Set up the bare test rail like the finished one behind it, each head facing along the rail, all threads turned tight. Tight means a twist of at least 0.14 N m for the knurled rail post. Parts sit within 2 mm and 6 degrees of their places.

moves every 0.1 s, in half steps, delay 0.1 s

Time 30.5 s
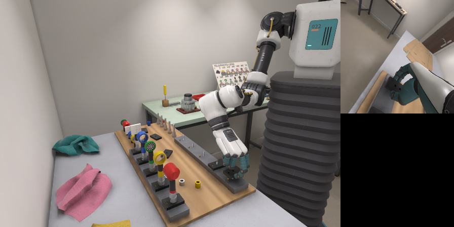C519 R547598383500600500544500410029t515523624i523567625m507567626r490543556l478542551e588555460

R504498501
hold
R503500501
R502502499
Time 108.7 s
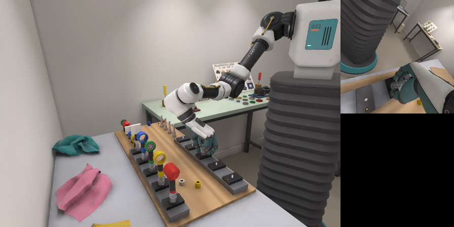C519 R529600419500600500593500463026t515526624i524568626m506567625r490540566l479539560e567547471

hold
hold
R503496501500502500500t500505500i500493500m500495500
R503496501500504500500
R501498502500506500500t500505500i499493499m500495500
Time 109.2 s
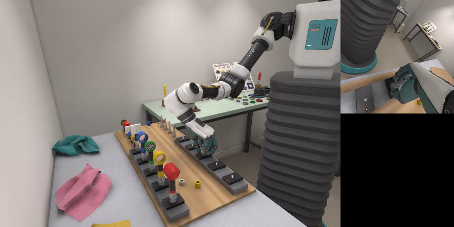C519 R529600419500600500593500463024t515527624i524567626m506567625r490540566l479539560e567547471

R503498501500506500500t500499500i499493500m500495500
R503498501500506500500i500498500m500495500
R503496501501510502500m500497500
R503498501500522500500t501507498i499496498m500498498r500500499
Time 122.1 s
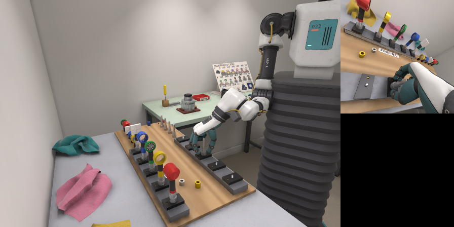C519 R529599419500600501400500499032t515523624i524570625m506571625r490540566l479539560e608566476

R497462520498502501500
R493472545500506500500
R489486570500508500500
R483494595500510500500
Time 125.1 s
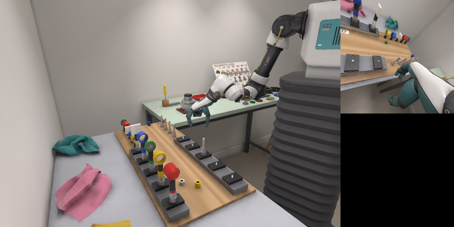C519 R531594472500600500404500528058t515510624i524583625m506583625r490540566l479539560e613565517

hold
hold
hold
hold
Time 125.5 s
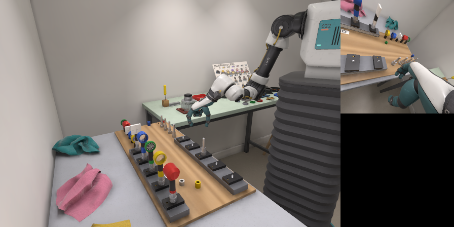C519 R531594471500600501404500528058t515510624i524583625m506583625r490540566l479539560e614565516

R493490505
R485480512
R470470523498500501500
R453470536498502501500
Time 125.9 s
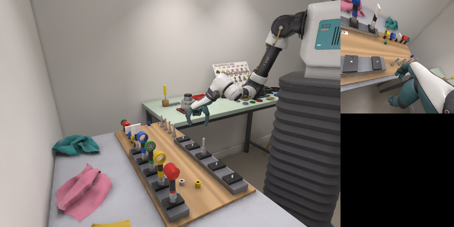C519 R530592473500600501404500528058t515510624i524583625m506583625r490540566l479539560e612564518

R433478551
R417488565500502500500
R405494574500502500500
R400494578500504500500
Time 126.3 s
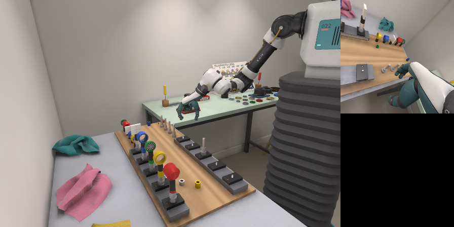C519 R517589482500600500404500529058t515510624i524583625m506583625r490540566l479539560e599554531

R402494577
R404494576501502502500
R413494567501502502500
R427496558
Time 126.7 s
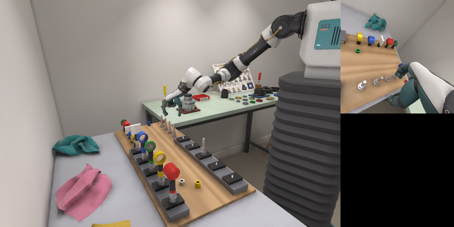C519 R497588498501600500405501531058t515510624i524583625m506583625r490540566l479539560e586540539

R448498539
R465502527
R482502515
R492500507
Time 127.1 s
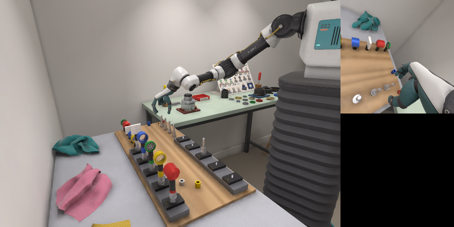C519 R486588507501600500405501531058t515510624i524583625m506583625r490540566l479539560e581537537

hold
hold
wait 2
R502496499500502500500
hold
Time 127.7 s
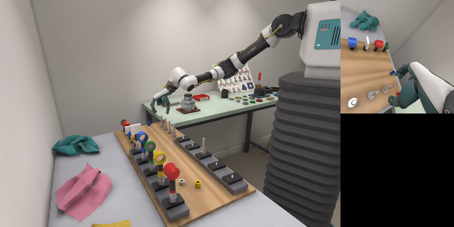C519 R484589509500600500405500531058t515510624i524583625m506583625r490540566l479539560e581537536

R504494499
R504496499
hold
hold
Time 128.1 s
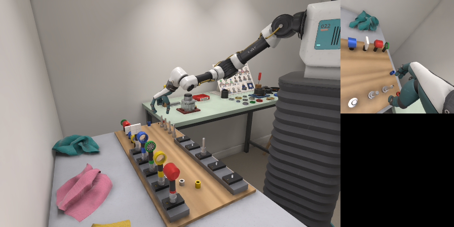C519 R484589509500600500405500532058t515510624i524583625m506583625r490540566l479539560e581537536

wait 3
R501502497t500506500i500494500m500495500
R503510497
R503526497t500506500m500495500
R504540499t500504500i500495500m500495500
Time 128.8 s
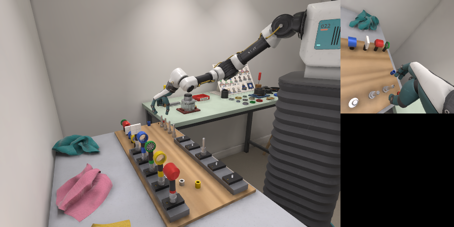C519 R484591508500600500405500532048t515515624i524578625m506579626r490540566l479539560e581538535

R502552499t500504500i500495500m500495500
R502556499m500495500
R501552497t500503500i500496500m500495500
R503546497t500504500i500496500m500495500
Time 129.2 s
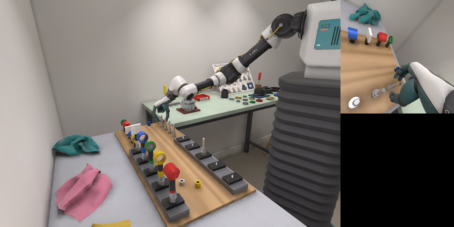C519 R484601508501600500405501532039t515519624i524573625m506573625r490540566l479539560e583543530

R504532499i500496500m500495500
R502520499t500504500i500496500m500495500
R502508499t500504500i500496500m500495500
Rt500504500i500496500m500495500
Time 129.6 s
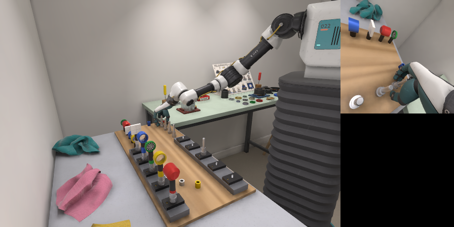C519 R484608508500600500405501532029t515523624i524568625m506567626r490540566l479539560e584547525

Rt500504500i500496500m500495500
Rt500504500i500496500m500495500
Rt500504500i500496500m500495500
Rt500504500i500496500m500499499
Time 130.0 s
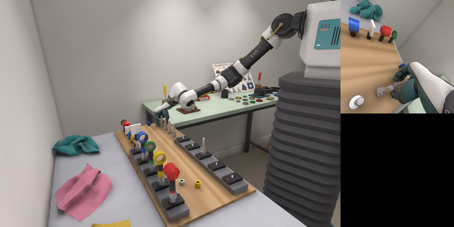C519 R484608508500600500405500532020t515528624i524563625m506562626r490540566l479539560e584547525

Rt500504500i500496500
Rt500499500i500496500
Ri500495500
Rt500506498i499499499m500497499
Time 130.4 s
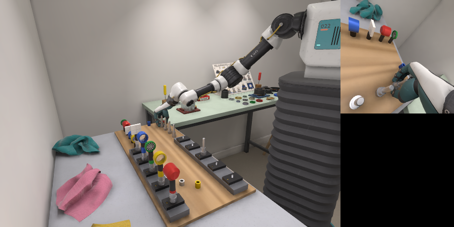C519 R484608508500600500405500532017t515529625i524560626m506562625r490540566l479539560e584547525

Rt501511497i499497498m500495498r500500497l500500497
Rt501508499i499499499m500497499
Rt500507499i499497499m500496499r500500497
Rt500508498i499496499r500500497l501501498
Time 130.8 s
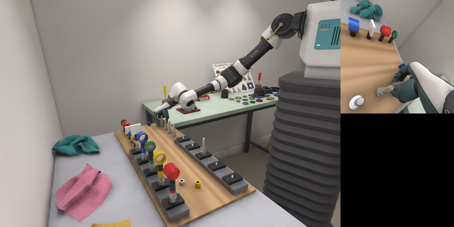C519 R484608508500600500405500532015t515531624i524560625m506562625r490540563l479540557e584547525

R502490499t500509497m500495498r500500497l501501498
R502482499t500510497i499495498m500494497l501501498
R502460499r500500497l500500498
R502436499m500494498l500500498
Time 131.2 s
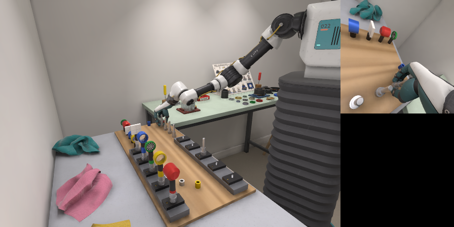C519 R484607508500600500405500532014t515531624i523559625m506561625r490540561l479541555e584547526

R503420497500494500500t500511497r500501497l500500498
R507416489500486500500m500494498l500501498
R516430473500470500500i499495499m500493497l500501498
R526450455500452500500t501512497r500501499
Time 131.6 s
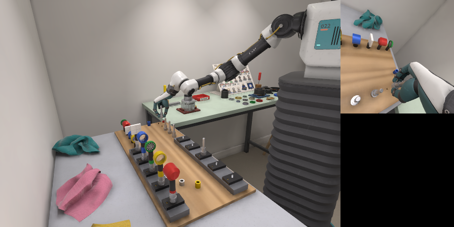C519 R484594507500600500404500528014t515531624i523559625m506561625r490540558l479541553e583540534

R536472434500428500500
R543484417500408500500t501514496i499494498m500492497r499501499
R546492407500398500500r499501499
R545494410500402500500
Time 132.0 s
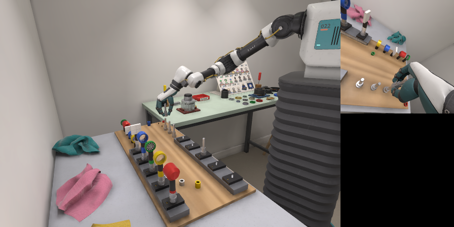C519 R491587496500600500401500483014t515531624i523559625m506561625r490541557l478541551e583532544

R542496415500406500500r500502499
R539496418498410501500
R539496418497410499500
R541496418499410498500
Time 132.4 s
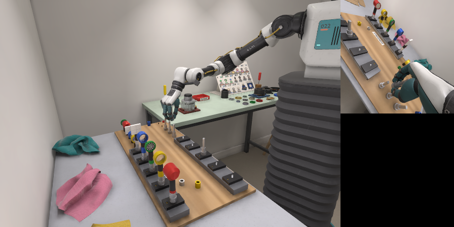C519 R500587477500600501438500422014t515531624i523559625m507561625r490543556l478542551e581531543

R543496413499404498500
R547498405500398500500
R549498400500392500500
R553500397500386500500
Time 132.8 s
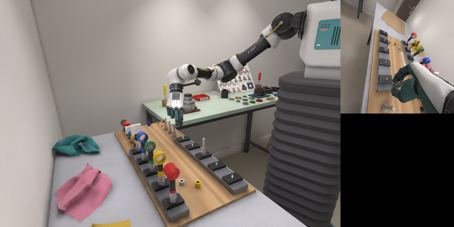C519 R508587460500600501499501400014t515531624i523559625m507561625r490543556l478542551e576539525

R550508402500390500500
R544520414500404500500
R535528437500426500500
R528526458500450500500
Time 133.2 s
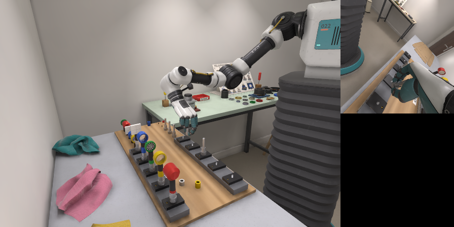C519 R517590441500600500565500424014t515531624i523559625m507561625r490543556l478542551e572541492

R518518479500470500500
R511508490501484502500i499495498m499491496
R505500496501494502500
hold
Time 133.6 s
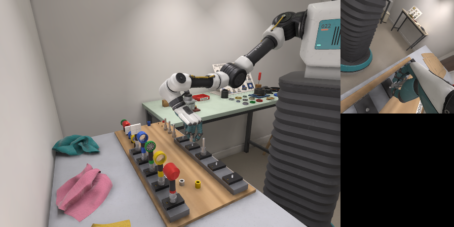C519 R520594437500600500578500437014t515531624i523559625m506561625r490543556l478542551e571537479

R502496499502500499500
hold
hold
hold
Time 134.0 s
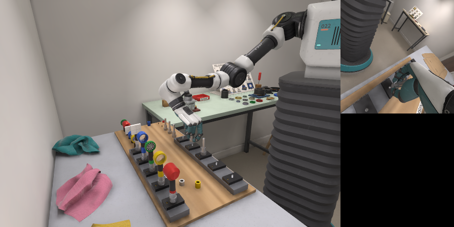C519 R520594436500600500579500438013t515531624i523559625m506561625r490543556l478542551e571536477

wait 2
R505496502
hold
R505496502
hold
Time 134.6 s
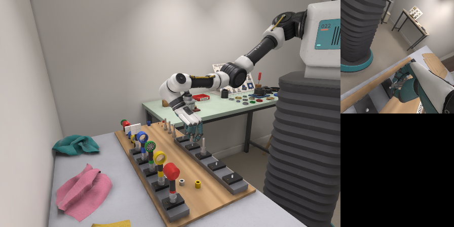C519 R520594436500600500579500438013t515531624i523559625m506561625r490543556l478542551e571537478

hold
Ri500496499
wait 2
R503498501
R503502503
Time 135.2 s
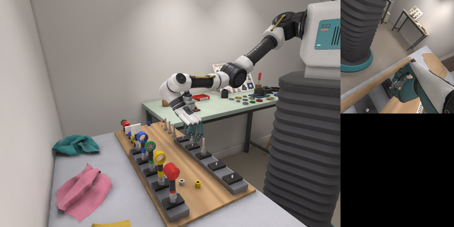C519 R520594437500600500579500438013t515531624i524559625m506561625r490543556l478542551e571537478

R503506503
R505508502
R505508502
R505508502
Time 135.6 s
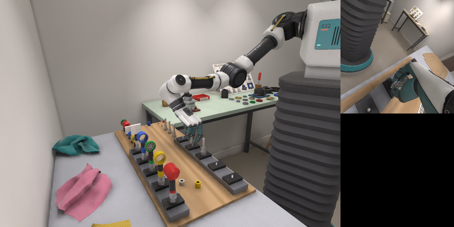C519 R520596437500600500579500438013t515531624i524559625m506561625r490543556l478542551e571537478

hold
R504502501
R503502501
R503506501
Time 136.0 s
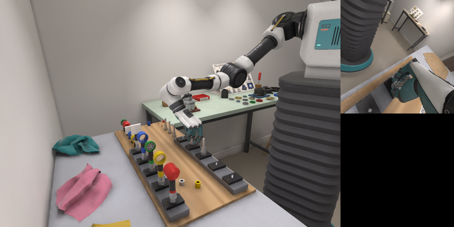C519 R520598437500600500579500438013t515531624i524559625m506561625r490543556l478542551e571537478

R502504499
R504502501
hold
hold
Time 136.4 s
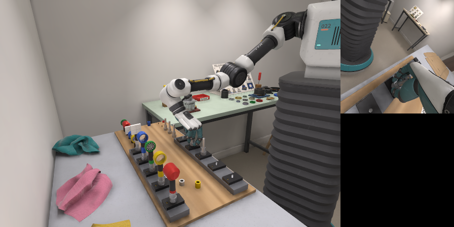C519 R520599437500600500579500438013t515531624i524559625m506561625r490543556l478542551e571536477

R503498501500516500500
R502498499500534500500
R503498501501560502500
R503498501501580502500
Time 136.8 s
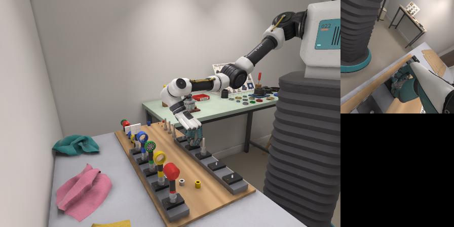C519 R520599437500600500574500433013t515532624i524559625m506561625r490543556l478542551e572539480

R504498501498596501500
R504498499498604501500
R504498499498610501500
R503498497500610500500
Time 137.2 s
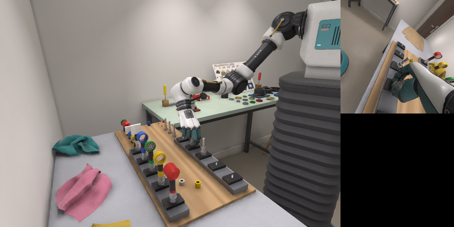C519 R520599437500600501520501402013t515532624i525559625m506562625r490543556l478542551e582551499

R503498497500612500500
R501498497501614502500t502512497m500490496
R501498497499612503500
R501498497501612502500
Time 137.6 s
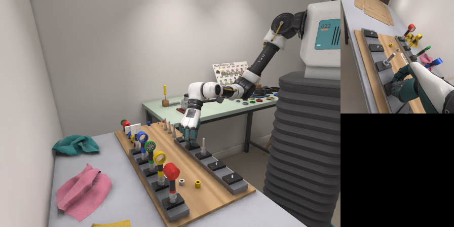C519 R520599437501600500446501416013t515532624i525559625m506562625r490543556l478542551e596560503

R502498499501614502500
R502498499503618501500
R500500500503618501500
R500498500502618499500
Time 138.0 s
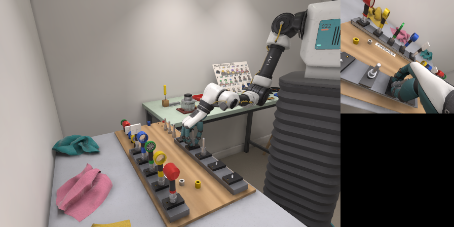C519 R520599437500600499405500468013t516532624i525559625m506561625r490543556l478542551e608565489

R500498500500618500500
R500498500500618500500t500513496
R500498500503616501500
R502498499502616499500
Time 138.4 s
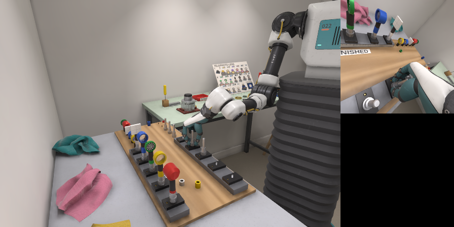C519 R520599437501600499416501555013t516531624i525559625m506561625r490543556l478542551e605560471

R503498501502612499500
R503498501500592500500
R503498501500564500500
R503496501500534500500
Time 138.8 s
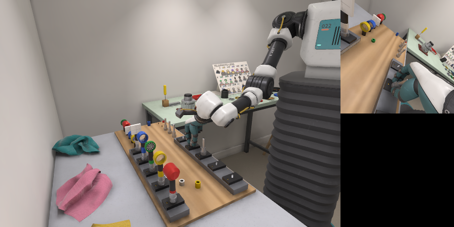C519 R520600437500600500469500595013t515531624i524559625m506561625r490543556l478542551e593546457

hold
R503498501500502500500
hold
Rt501513496i499497499m499491496
R504496501500486500500t500506499i500499500m500496499
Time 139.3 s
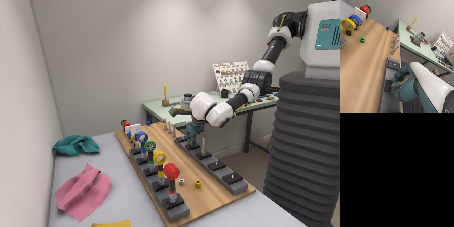C519 R519600437500600500490500600013t515531624i524558625m506561625r490543556l478542551e589542454

R505496502500470500500t500499500i500501500m500501500
R507496502500438500500t500497500i500503500m500503500
R504496501500410500500t499496500i500504500m500505500
R504496501500390500500t499496500i500507500m500506500r500499502l500499502
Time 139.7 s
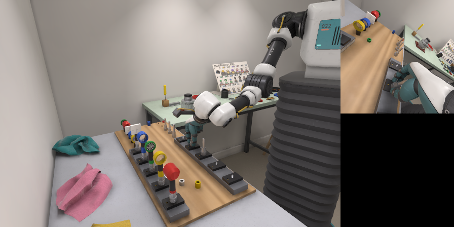C519 R520599437501600500470500595017t516529625i525560625m506562625r490543556l478542551e594547458

R502494499499386503500t499498500i499507500m500504500r500498506l500499503
R502496499499386503500i499504500r500499504l501497504
R502498499501386502500r500497504l501499505
R502498499500384500500r500498504l500500503
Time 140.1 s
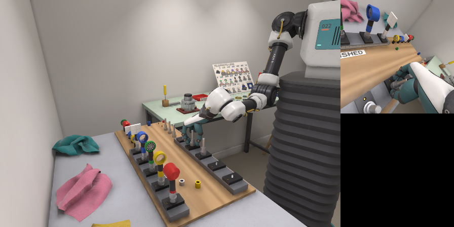C519 R520599437500600500412501548026t515526625i524568625m506567625r490541560l478540554e606561472

R502496499500384500500l500500503
R502496499500384500500
R502496499498384501500r500500502l500500502
R502496499498386501500
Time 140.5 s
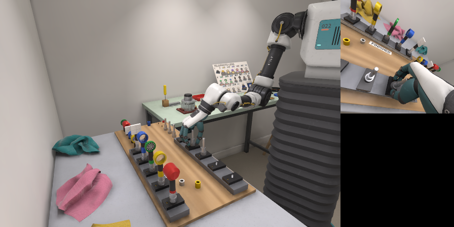C519 R520599437500600501404501471026t515526625i524567625m506567625r490539564l478539558e607565490

R502496499499388498500r500501501l501500501
R502498499499388498500r500501501
R502496499499388498500
R502496499499390498500
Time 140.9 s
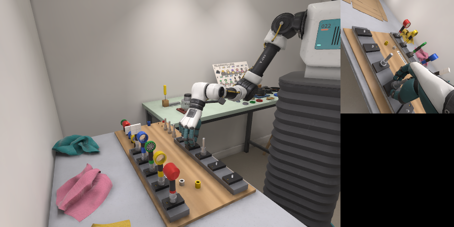C519 R520599437499600501452501412026t515526625i524567625m506567625r490540565l479539559e595559504

R499494498499390498500
R502496499499392496500
R502496499499396498500
R504494499499402498500
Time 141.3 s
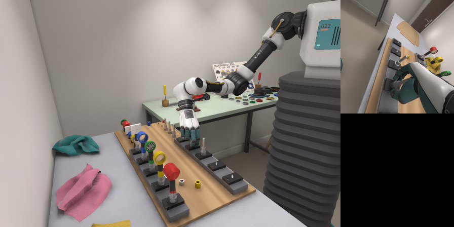C519 R520600437499600501525501403026t515526625i524567625m506567625r490540566l479539559e581550497

R504494499500416500500
R504492501500434500500
R504494501502462499500
R504494501
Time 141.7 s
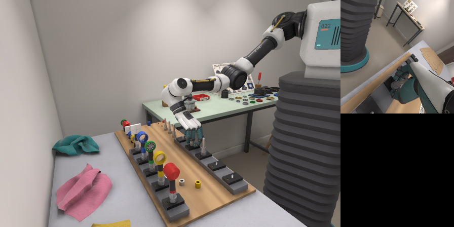C519 R520600437500600500575500433026t515526625i524567625m506567625r490540566l479539559e572538479

hold
hold
Rt500502500i500499500m500499500
R504496501500502500500t500506500i500496500m500495500
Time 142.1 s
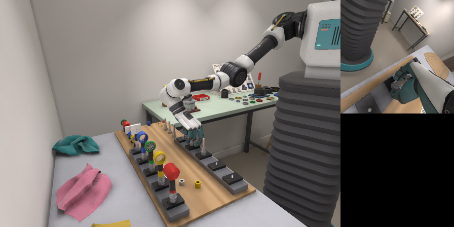C519 R520599437500600500579500438026t515526625i524567625m506567625r490540566l479539559e571536476

R504496499500504500500
R504496501500506500500t500505500i500495500m500495500
R504494501498506501500t500500499i500495500m500495500
R504496501498506501500t500500499i500495500m500495500
